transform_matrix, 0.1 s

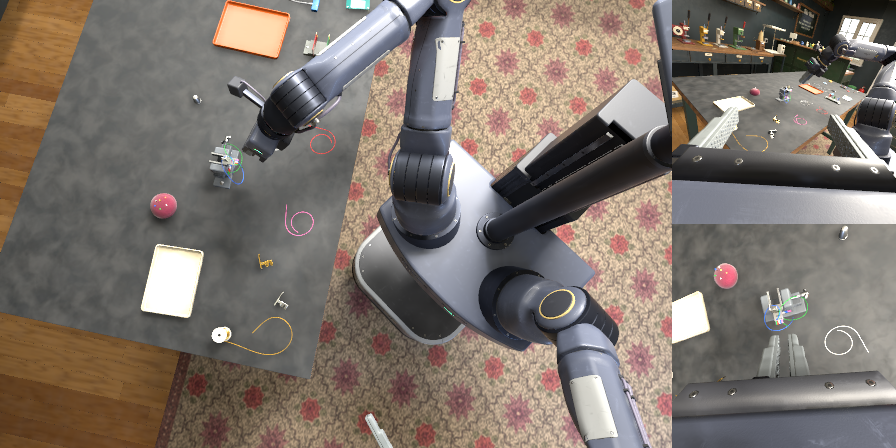R 270 -487 144, 37 -34 -86, -88 -44 -20, 10. L 509 22 235, -24 -97 -7, -96 23 13, 110. Camera 374 -132 960, -14 -14 -98, -72 69 1
right matrix: 0.309 -0.877 0.368 0.270 -0.832 -0.436 -0.342 -0.487 0.460 -0.201 -0.865 0.144; gripper: 0.010
left matrix: 0.107 -0.965 -0.242 0.509 -0.099 0.231 -0.968 0.022 0.989 0.127 -0.070 0.235; gripper: 0.110

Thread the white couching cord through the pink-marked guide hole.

right matrix: 0.376 -0.880 0.289 0.260 -0.873 -0.441 -0.209 -0.487 0.312 -0.174 -0.934 0.150
left matrix: 0.107 -0.964 -0.242 0.509 -0.099 0.232 -0.968 0.022 0.989 0.127 -0.071 0.235
